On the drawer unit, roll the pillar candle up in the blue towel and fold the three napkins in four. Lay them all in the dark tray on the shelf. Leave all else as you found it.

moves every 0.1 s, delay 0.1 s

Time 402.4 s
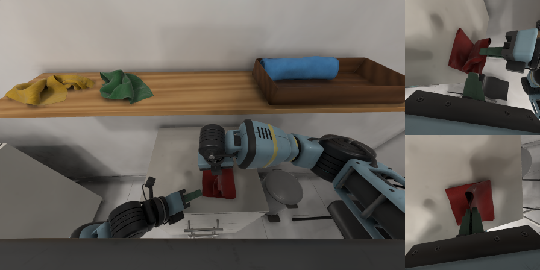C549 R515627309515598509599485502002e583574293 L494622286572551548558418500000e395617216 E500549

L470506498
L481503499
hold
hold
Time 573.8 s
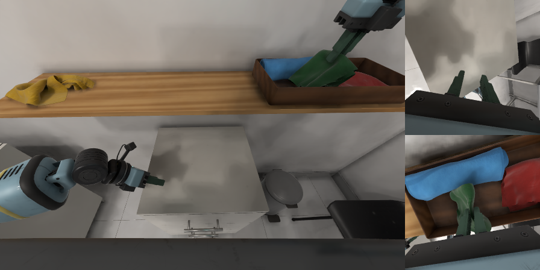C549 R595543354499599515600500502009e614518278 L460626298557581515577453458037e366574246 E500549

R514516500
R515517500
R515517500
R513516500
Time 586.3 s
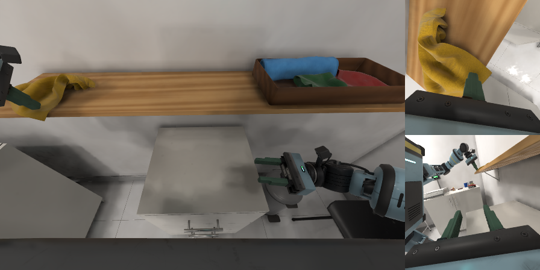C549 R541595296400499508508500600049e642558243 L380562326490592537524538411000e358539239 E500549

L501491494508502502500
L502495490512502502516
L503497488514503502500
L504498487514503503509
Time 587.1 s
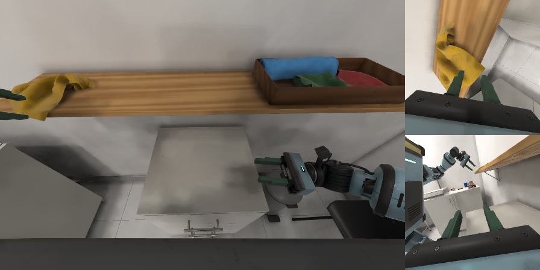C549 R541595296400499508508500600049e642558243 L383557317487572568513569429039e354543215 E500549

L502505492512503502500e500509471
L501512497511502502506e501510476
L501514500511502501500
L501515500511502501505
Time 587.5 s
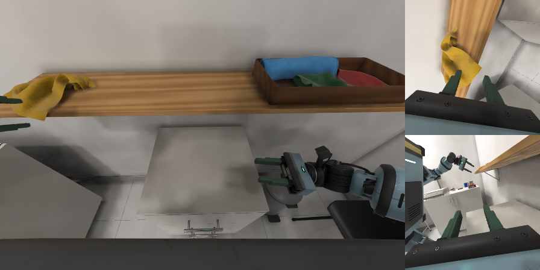C549 R541595295400500508508500600049e642558243 L383560314488560579509580440050e355546206 E500549

L500515499511502501500
L500513498510502501500
L501508499506502501500
L501503500
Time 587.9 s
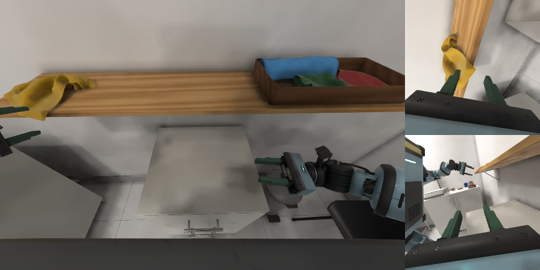C549 R541595295400500508508500600049e642558243 L383566314489547587506588453055e356548197 E500549

hold
hold
L500500506500499500500
L500500511
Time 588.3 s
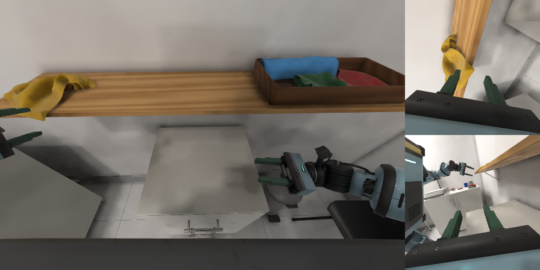C549 R541595295400500508508500600049e642558243 L384566314490547588505588454055e357548196 E500549

L501501514501499500500
L500500514501498500500
L500500514
L501500513501498500497
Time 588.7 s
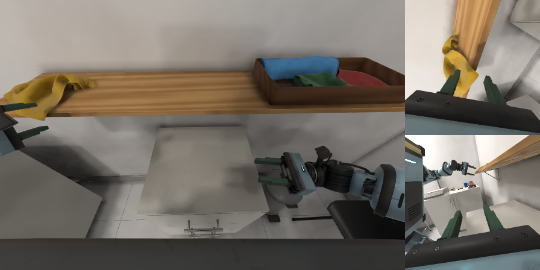C549 R541595295400500508508500600049e642558243 L384566320488546588506589455055e355547203 E500549

hold
L500500501500500500497
L500500498
L500500497500500500497
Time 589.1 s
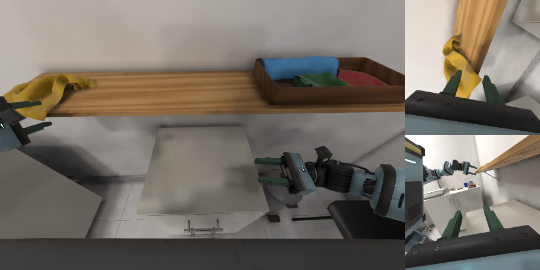C549 R541595295400500508508500600049e642558243 L384566323487545588507589455049e355546207 E500549

L501500498
L501499498500500500497
hold
L500500498500500500497
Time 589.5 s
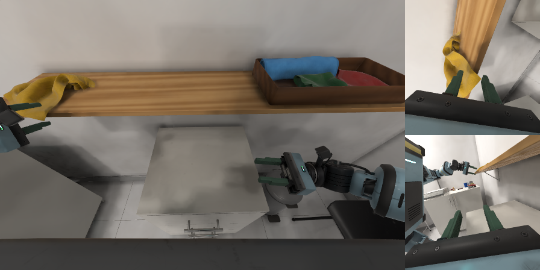C549 R541595295400500508508500600049e642558243 L384566322487545588507589455043e355546206 E500549

L500500498
L500500498500500500497
L500500498
L500500498500500500497
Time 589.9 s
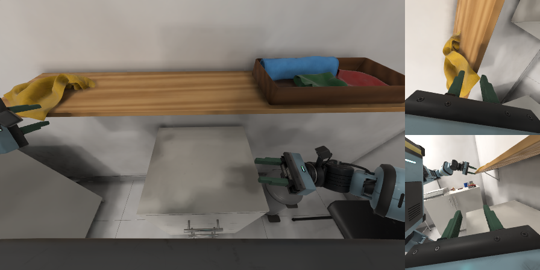C549 R541595295400500508508500600049e642558243 L384566321487545588507589455037e355547205 E500549

hold
L500500500500500500497
L500500500
L500500500500500500497
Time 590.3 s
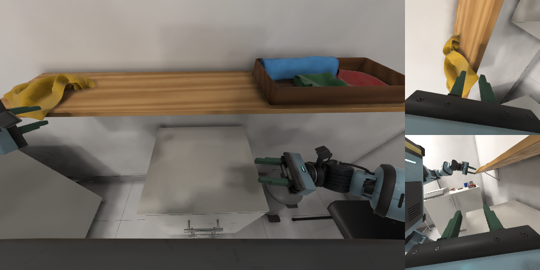C549 R541595295400500508508500600049e642558243 L384566321487545588507589455031e355547204 E500549

hold
L500500500500500500497
hold
L500500500500500500497
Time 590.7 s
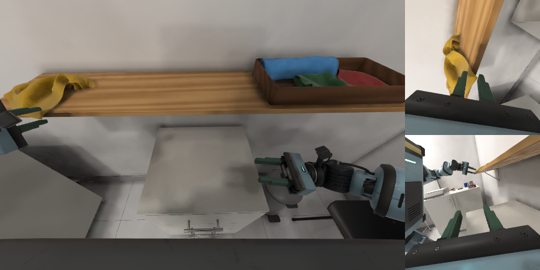C549 R541595295400500508508500600049e642558243 L384566321487545588507589455025e355547204 E500549

hold
L500500500500500500497
hold
L500500500500500500497
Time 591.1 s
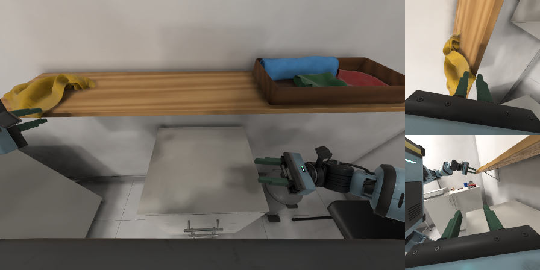C549 R541595295400500508508500600049e642558243 L384566321487545588507589455019e355547204 E500549

hold
L500500500500500500495
hold
L500500500500500500497
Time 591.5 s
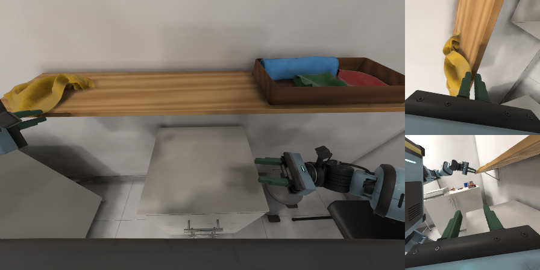C549 R541595295400500508508500600049e642558243 L384566321487545588507589455011e355547204 E500549

hold
L500500500500500500497
hold
hold
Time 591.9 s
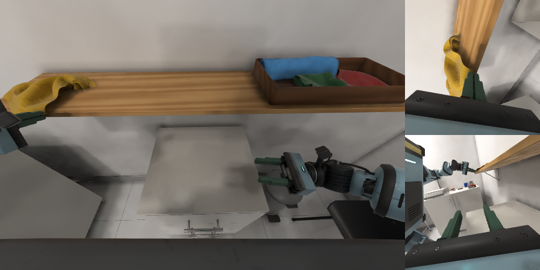C549 R541595295400500508508500600049e642558243 L384566321487545588507589455002e355547204 E500549

hold
hold
L500500500500500500504
hold
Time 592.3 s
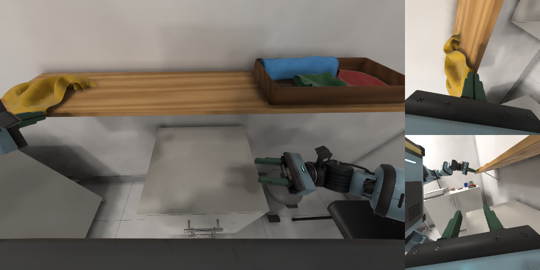C549 R541595295400500508508500600049e642558243 L384566321487545588507589455002e355547204 E500549

hold
L501492499497500500500
L502484497494501499500
L503481496493502499500
